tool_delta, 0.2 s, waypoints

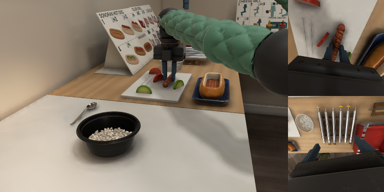R 209 55 1305, 0 100 0, 9 0 100, 110. L 87 291 886, 0 100 0, 94 0 -35, 21. Camera 323, -1 38 92, 100 3 0

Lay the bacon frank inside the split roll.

R500500500500500500500 L500500477500500500498
